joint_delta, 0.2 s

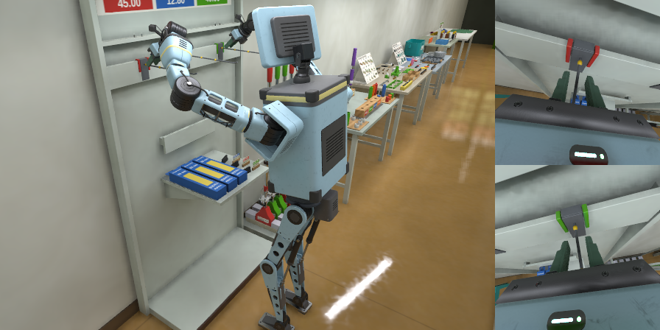R joints 123 37 -73 76 71 -86 -143, 606 -267 637, 77 1 -64, 1 -100 0, 30. L joints 126 39 -78 77 74 -85 -142, 602 274 634, 76 0 -65, 1 -100 1, 30. Torso joints 517. Base. Camera -658 1318 961, 52 -72 -46, -81 -58 0

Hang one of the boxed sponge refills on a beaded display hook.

R515495507493507482495500 L515496508493507481495500 B500500500
